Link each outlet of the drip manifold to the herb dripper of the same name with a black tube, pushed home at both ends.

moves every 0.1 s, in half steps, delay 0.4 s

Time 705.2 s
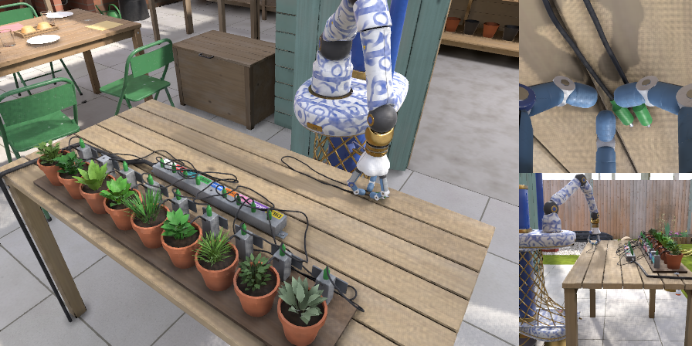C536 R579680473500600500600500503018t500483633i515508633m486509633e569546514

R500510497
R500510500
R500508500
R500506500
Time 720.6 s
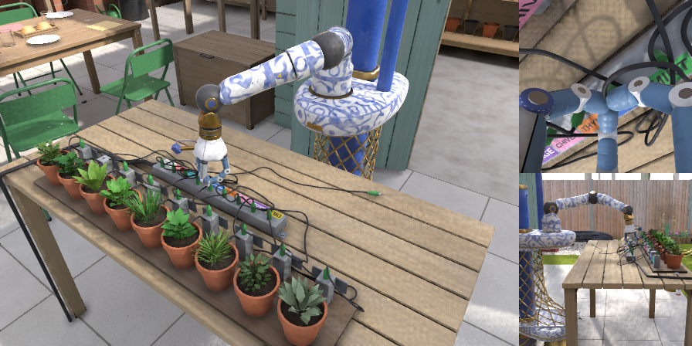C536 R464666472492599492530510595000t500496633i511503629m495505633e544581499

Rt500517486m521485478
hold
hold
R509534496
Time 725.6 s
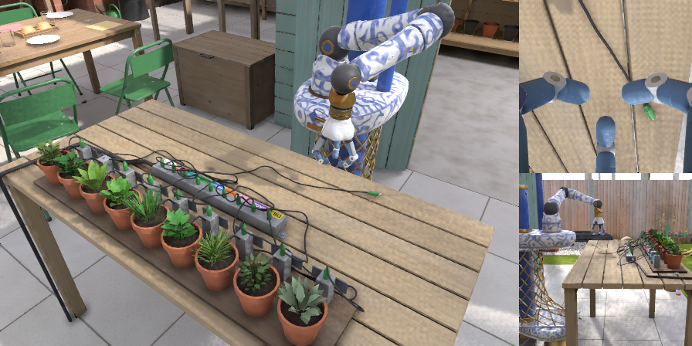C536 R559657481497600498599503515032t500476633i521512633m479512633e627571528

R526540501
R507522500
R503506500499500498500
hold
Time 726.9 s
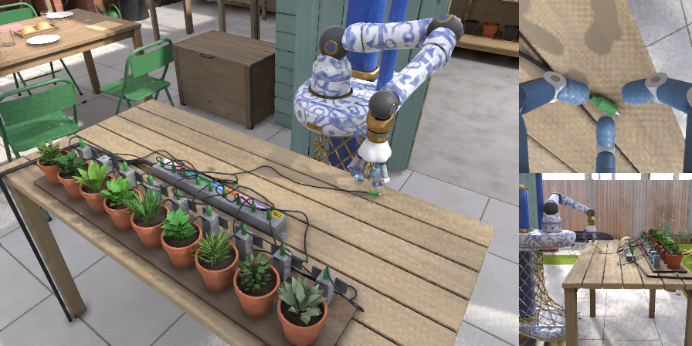C536 R581674482500600500599500489032t500476633i521512633m479512633e636580535

R493526487498474501500
R496530491497480500500e495522486
R499526496499488498500e499520491
R499516498
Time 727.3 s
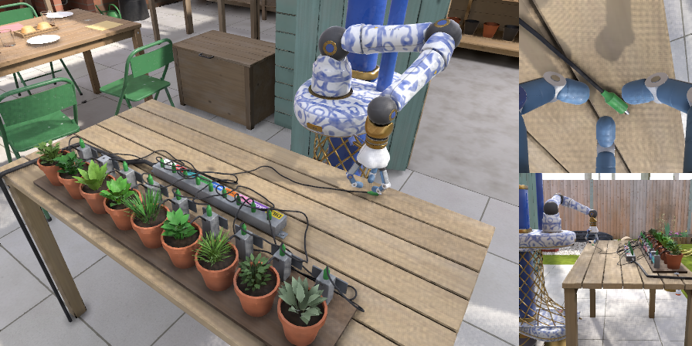C536 R580677477500600500600500508032t500476633i521512633m479512633e633583530

R498508501
hold
Rt500499501
Ri501500501
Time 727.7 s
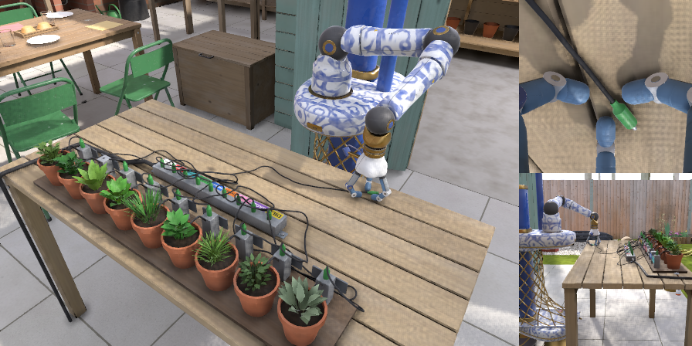C536 R579682475500600500598500520032t500476632i521512632m479512633e632586528

hold
R500506500
R500504500m499499501
Rt500498502i501500502
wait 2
Rt500504501i497498501m504498501
Rm504498500
Rt500504500i496498500m505498500
Rt500503500i496498500m504498500
Rt500503500i496498500m504498500
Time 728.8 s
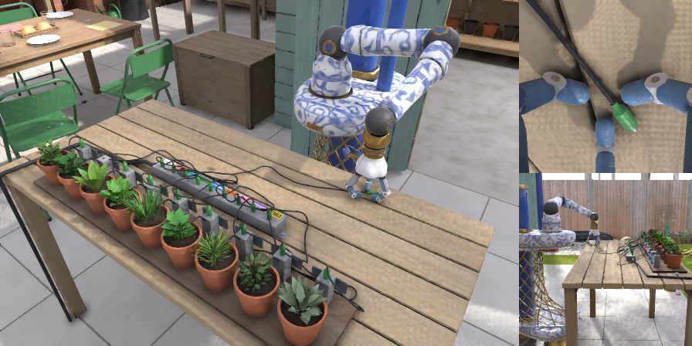C536 R579682475500600500598500520031t500476632i520512632m479511632e632586528

Ri496498501m504498501
Rt500503501i497498501m504498501
Rt500503501i497498501m504498501
Rt500504500i496498500m504498500
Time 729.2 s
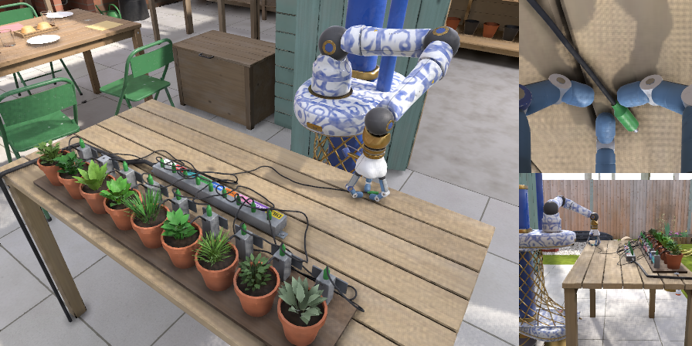C536 R579682475500600500598500520022t500481632i516510632m484509632e632586528

Rt500504500i501500500m499500500
Rt500504500
Rt500504500
Rt500503501
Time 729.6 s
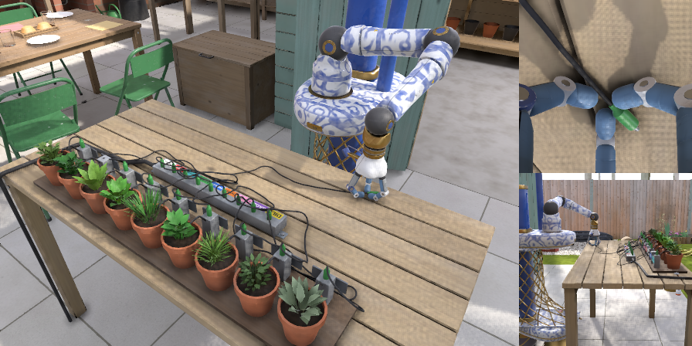C536 R579682475500600500598500520012t500485632i512507632m489507633e632586528

Rt500503501m499501501
Rt500503501
Rt500504501
Rt500504501
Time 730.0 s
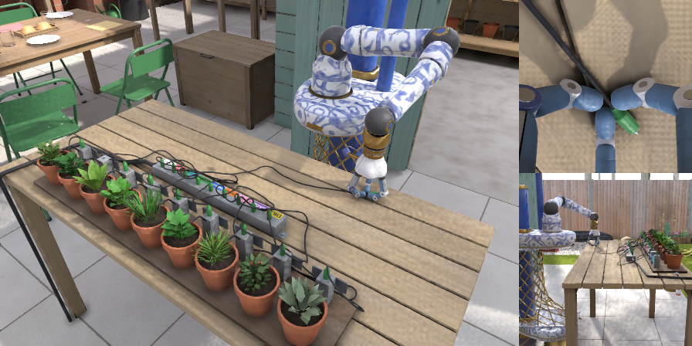C536 R579683475500600500598500520009t500489632i512507631m489506632e632586528

Rt500504501
Rt500504501i501500501
Rt500504501
Rt500501499i498499499m502499499
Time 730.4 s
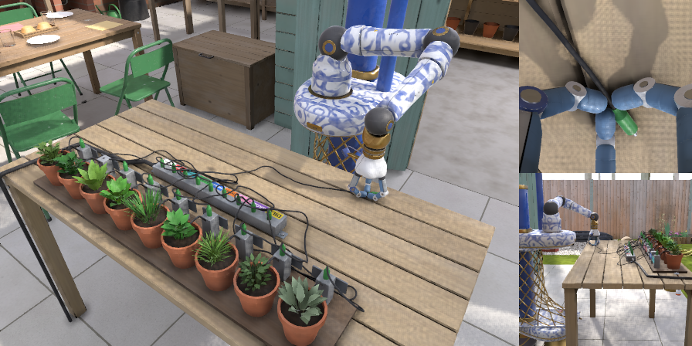C536 R579683475500600500598500520007t500493632i513508632m489507632e632586528

Rt500502498i495496497m505497497
Rt500504496i492495495m508495495
Rt500504497i493495496
R502498499
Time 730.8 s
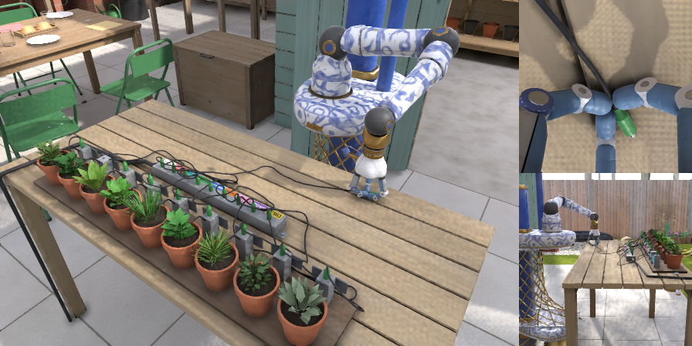C536 R579682475500600500598500520005t500498632i513508632m488507632e632586528

R502490499
R502478499t500503498i495497497m505497497
R498466501t500502499i498498499m503498499
R494458502t500501499m502499499
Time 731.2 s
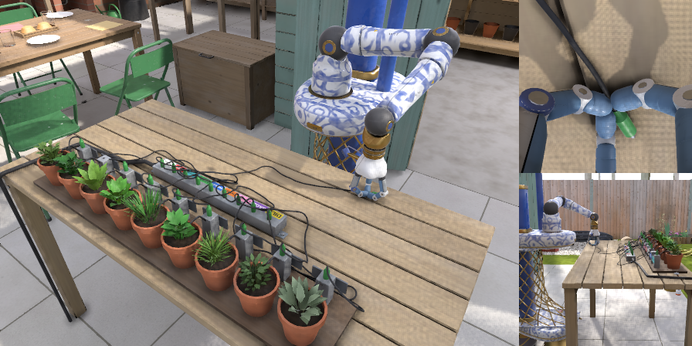C536 R579683475500600500598500520002t500498631i511507631m491506631e632586528

R491456501e500480507
R493466500t500502499
R498484501
R500496500
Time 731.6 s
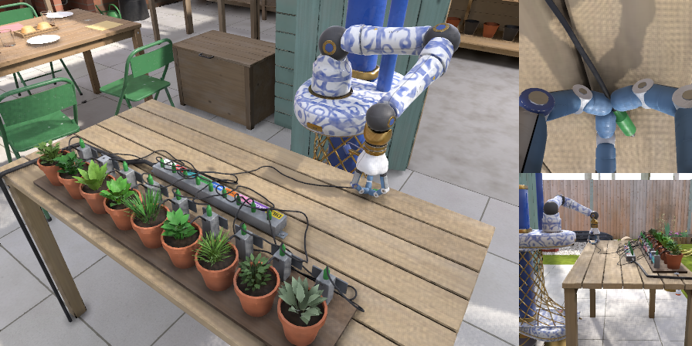C536 R579678475500600500598500520002t500498632i511507631m491506632e632583529

hold
hold
hold
R482490503498498504500
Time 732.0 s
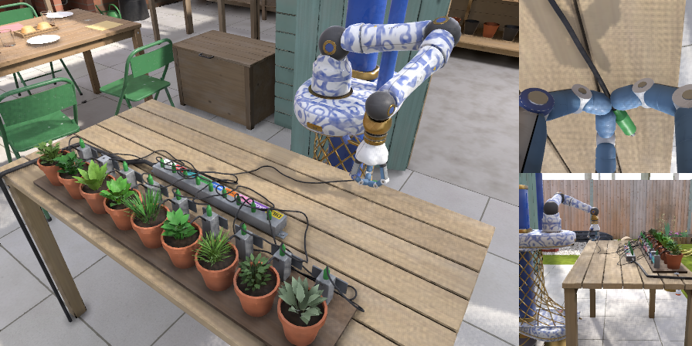C536 R578671475500600500598500520003t500497632i512507632m490506632e632580530

R457478506496492508500
R424470515490484514500
R399466523485476520500e493490497
R386468530485474523500e493494493
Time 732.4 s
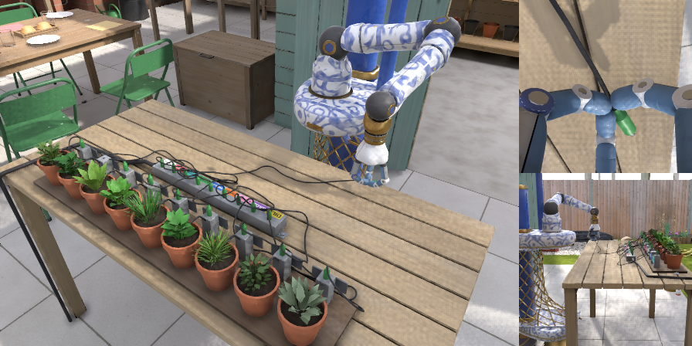C536 R577671475500600500598500520003t500497632i512507632m490506632e632580530

R384470534486474525500t500503498i496498498m503498498e488494487
R382472535487476527500i496497497m504497497e482496478
R384474537487476527500t500504498i495497497m505497497e477500472
R383474540488478528500t500504497i494496496m506497496e470504465
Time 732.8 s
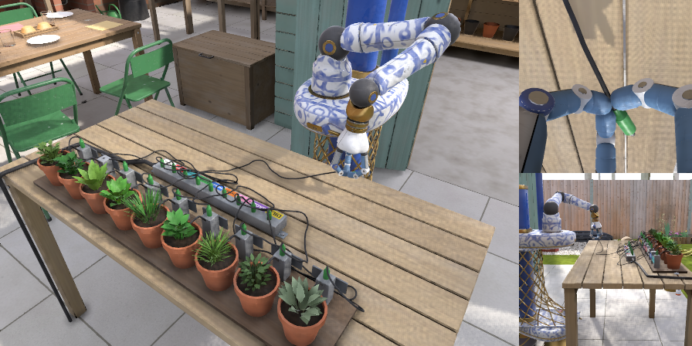C536 R556663480487599489592516535003t500497632i512507632m490506632e630577528

R382474541491478529500t500505497m506496496e460514455
R382476538491478529500e453524445
R383478540492478530500i494496496e440532440
R383476540492480530500m506496496e427540436
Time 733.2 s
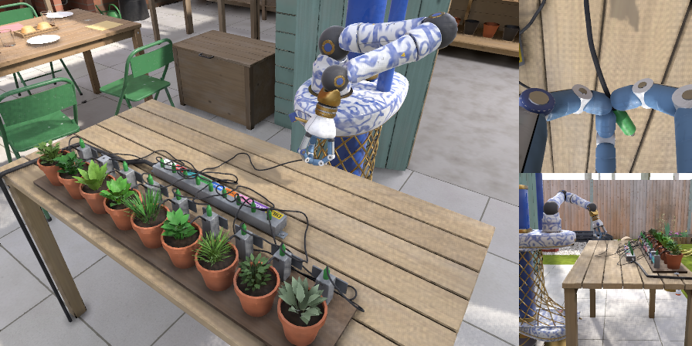C536 R534658487474594477581534547002t500498632i511507632m491506632e626576524

R384476541493480532500e416542437
R384478541493480532500e400544439
R384476541493480532500e388550443
R384476544496482532500e376552454
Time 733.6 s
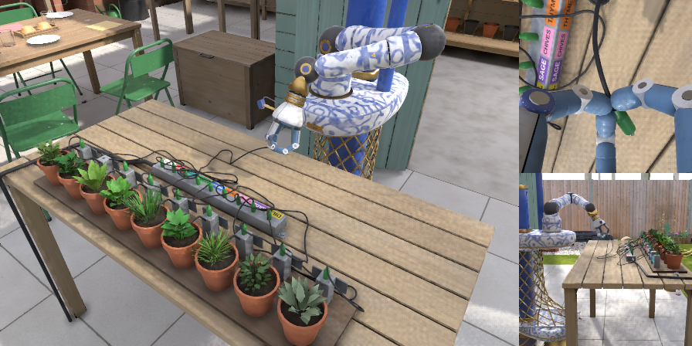C536 R504652496459584465561554558001t500498632i511507632m491505631e610582509

R387478544497482534500
R387478544496482535500
R385478546496484535500
R387480549497486537500
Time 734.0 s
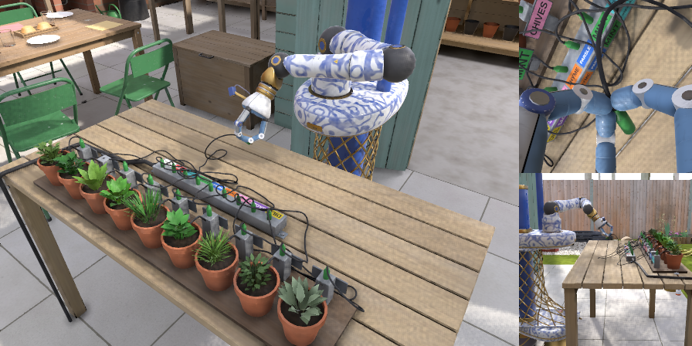C536 R482647504448573457541566563001t500498632i511507632m491505631e592589499

R395480549498486538500e378548516
R424486538499490526500e410536518
R455490527499496513500
R482494513i495496497m505497497
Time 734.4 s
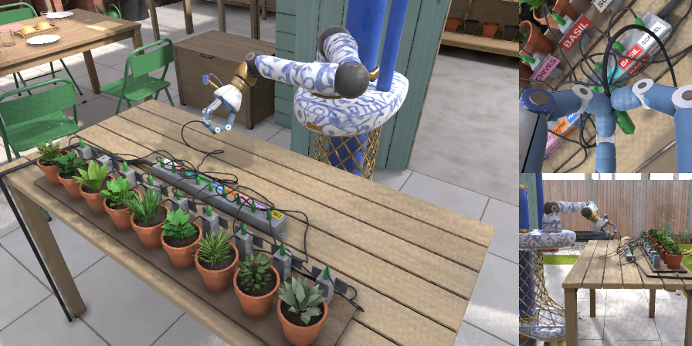C536 R457642514437558448514574565001t500498632i511507632m491505631e562598494

R495498503500500503500t500502498i497497498m503498498
Rt500502499i497498499m502498499
hold
hold
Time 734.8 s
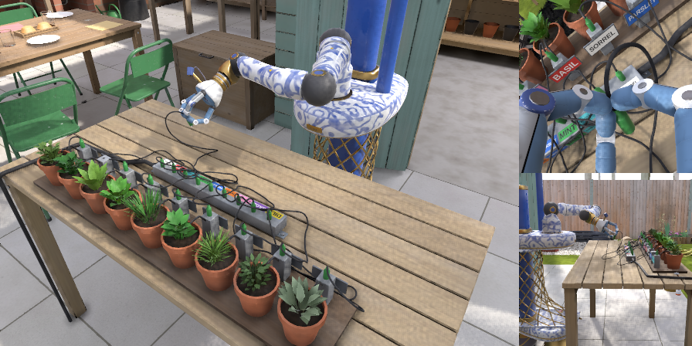C536 R442639522432548444498575566001t500498632i511507632m491505631e542605498

Ri497498498
hold
B501499500
R500500500 B502498500
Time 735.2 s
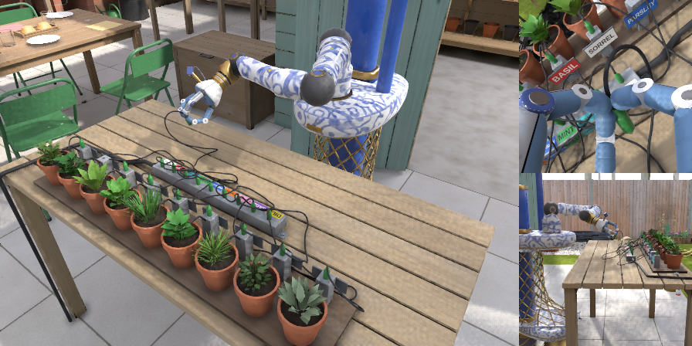C536 R442639522432547444498575566002t500497633i511507632m491505632e541606498

B503496500
B503495500
B504495500
B505494500
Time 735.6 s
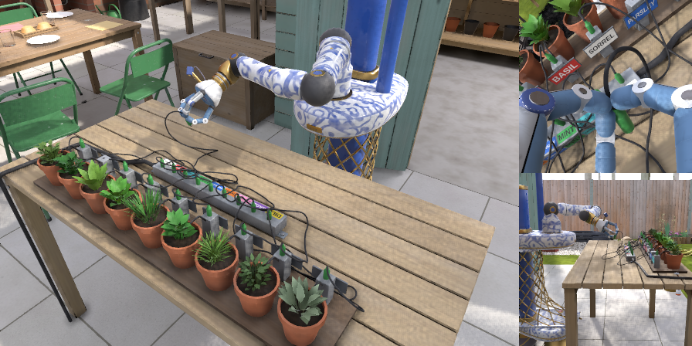C536 R441639522432547444498575566002t500497633i511507632m491505632e541606498

B506493500
B506492500
B506492500
B506492500
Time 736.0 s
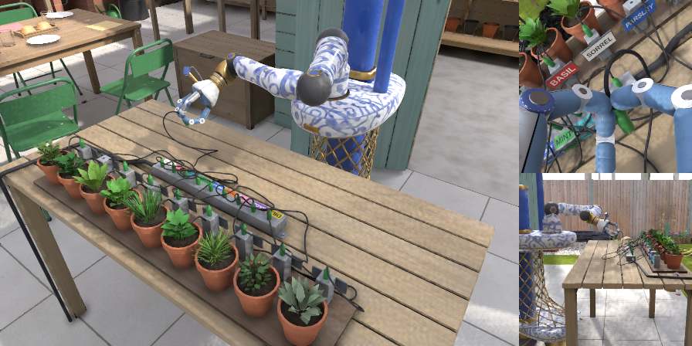C536 R439639522432547444498575566002t500497633i511507632m491505632e539606498

B506492500
B506493500
B506493500
B506493500
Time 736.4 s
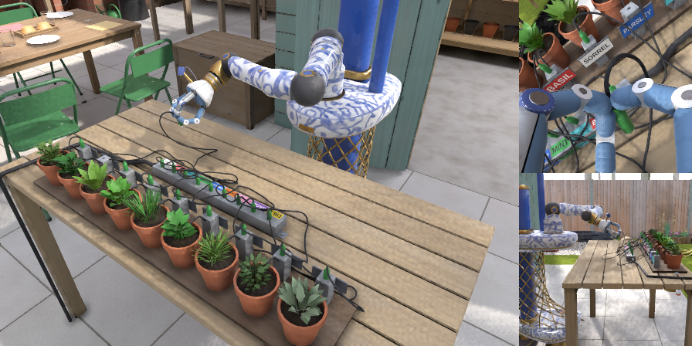C536 R435639522432547444498575566002t500497633i511507632m491505632e534606498

B505494500
B503496500
B503497500
B502497500
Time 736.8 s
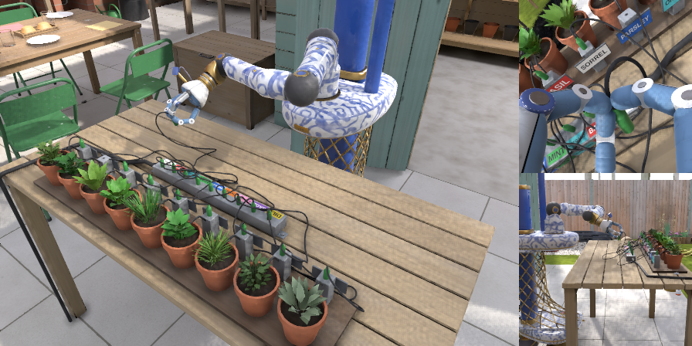C536 R430639522432547444498575566002t500497633i511507632m491505632e530606498

hold
hold
B501499500
B502498500
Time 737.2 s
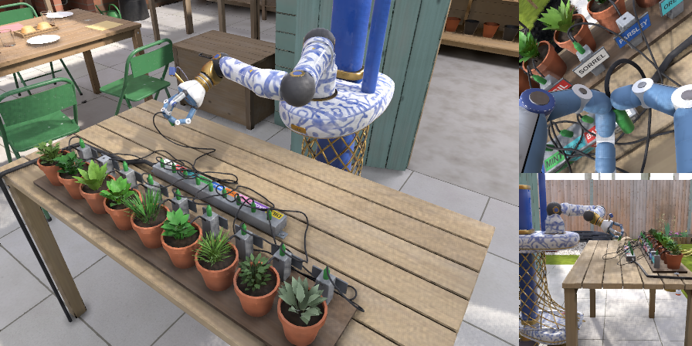C536 R428639522432547444498575566002t500497633i511507632m491505632e527606498

B503497500
B503496500
B504495500
B505494500
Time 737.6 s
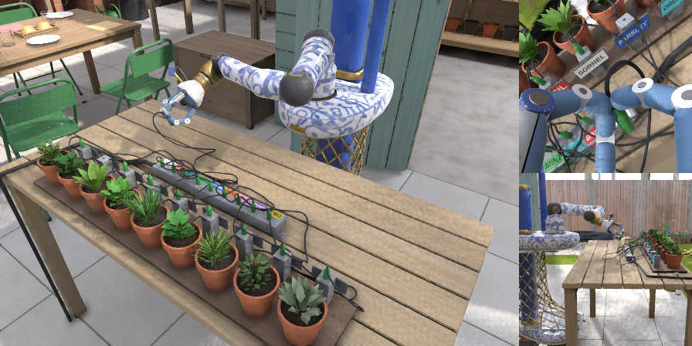C536 R427639522432547444498575566002t500497633i511507632m491505632e527606498

B506493500
B506492500
B506492500
B506492500
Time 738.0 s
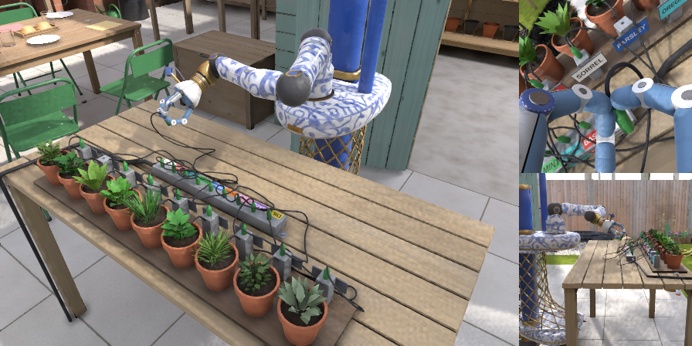C536 R425639522432547444498575566002t500497633i511507632m491505632e524606498

B506492500
B506492500
B506492500
B506493500
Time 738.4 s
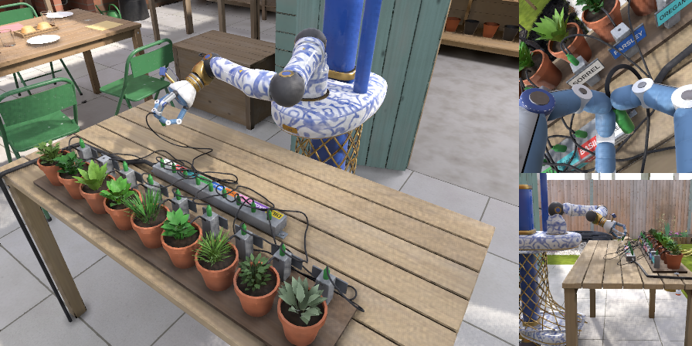C536 R420639522432547444498575566002t500497633i511507632m491505632e519606498

B506494500
B505494500
B504495500
B503496500
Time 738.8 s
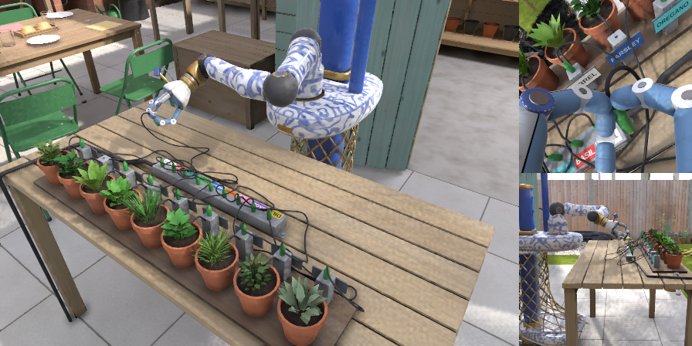C536 R416639522432547444498575566002t500497633i511507632m491505632e515606498

B502497500
B502498500
hold
B501499500
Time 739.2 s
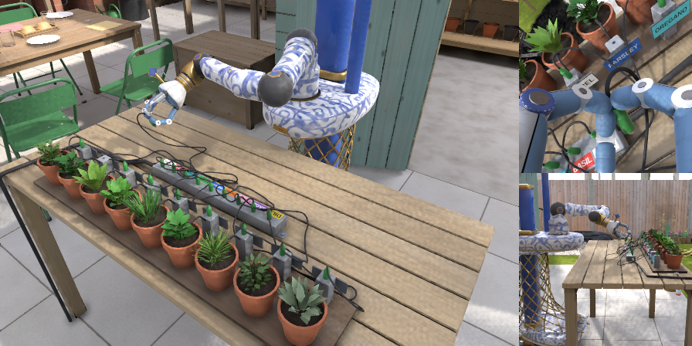C536 R413639522432547444498575566002t500497633i511507632m491505632e512606498

B501498500
B502497500
B503496500
B503496500
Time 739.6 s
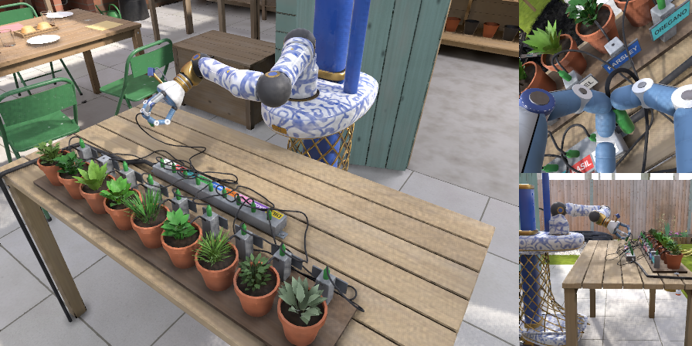C536 R412639522432547444498575566002t500497633i511507632m491505632e511606498

B504495500
B505494500
B506493500
B506492500
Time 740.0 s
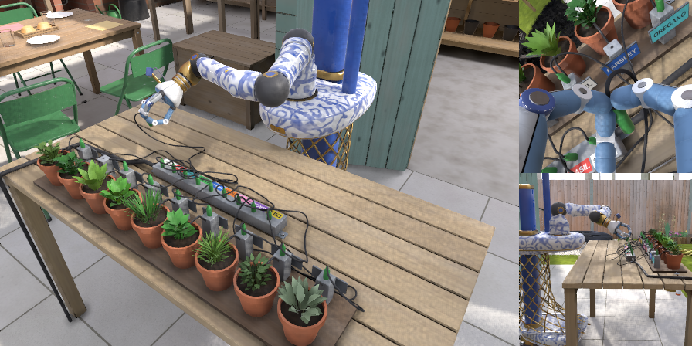C536 R410639522432547444498575566002t500497633i511507632m491505632e510606498

B506492500
B506492500
B506492500
B506492500
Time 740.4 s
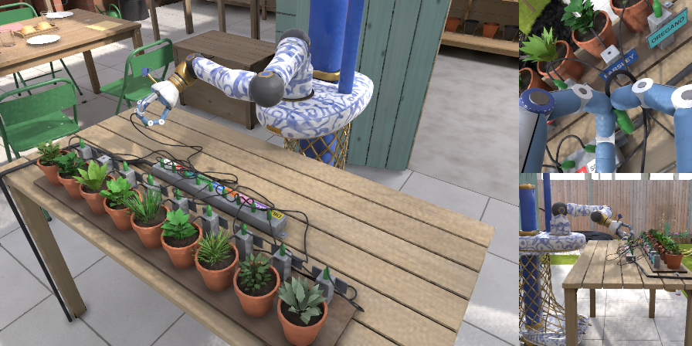C536 R407639522432547444498575566002t500497633i511507632m491505632e506606498

B506492500
B506493500
B505494500
B505495500
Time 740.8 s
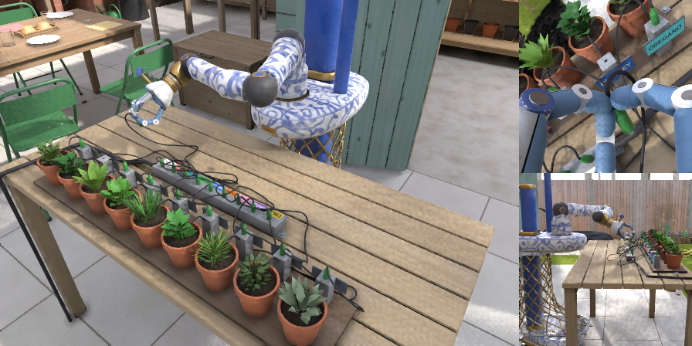C536 R402639522432547444498575566002t500497633i511507632m491505632e501606498

B504495500
B503496500
B502497500
hold
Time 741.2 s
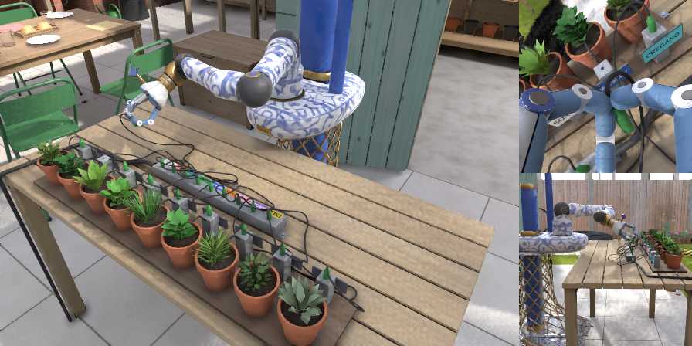C536 R398639522432547444498575566002t500497633i511507632m491505632e498606498

hold
hold
hold
R490490485
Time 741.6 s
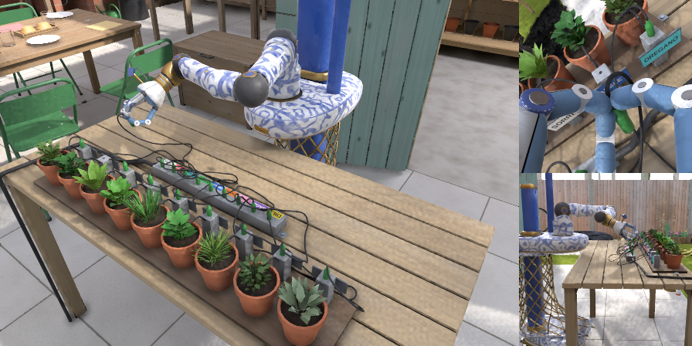C536 R396639522432547444498575566002t500497633i511507632m491505632e496606498

R475480469
R458468444
R442462426t500503498m503498498
R436478418i496497497m504498497
R436502418t500504497i495497497m505497497
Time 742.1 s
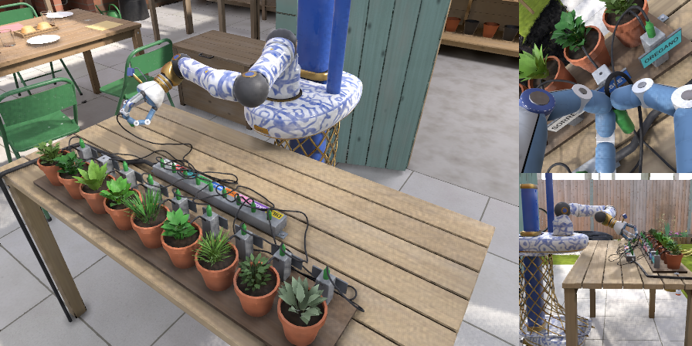C536 R395638519432547444498575566002t500497633i511507632m491505632e496604498

R447544430t500505497i494496496m505497496
R463574448m506496496
R479568471t500506496i493495495m507496495e494548505
R493548490
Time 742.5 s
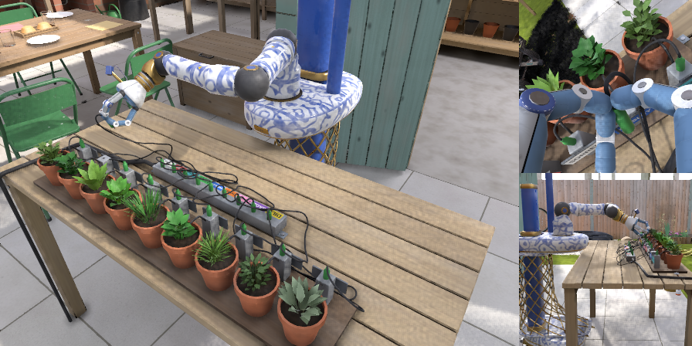C536 R384632506432547444498575566002t500497633i511507632m491505632e496601498

R499524498t500505497i494496496m505497496
Rt500503498i496497498m503498498
Ri497497498
R501500502
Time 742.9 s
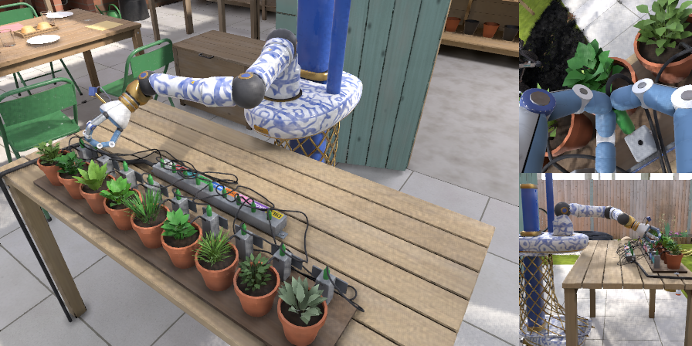C536 R375646494432547444498575566001t500498632i511507632m491505632e493610499

Rm503498498
hold
hold
hold
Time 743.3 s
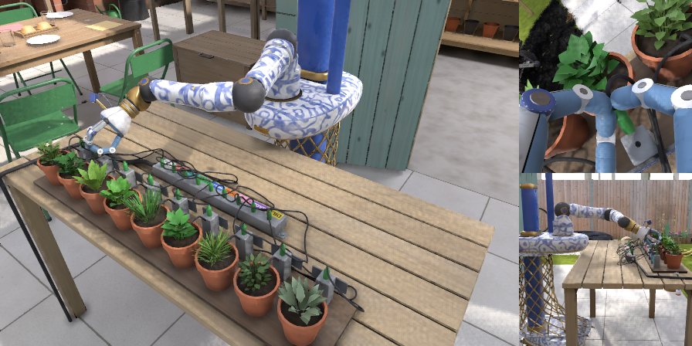C536 R375647494432547444498575566002t500498633i511507633m491506632e493610499

hold
R502502503
R506504505
R506506505
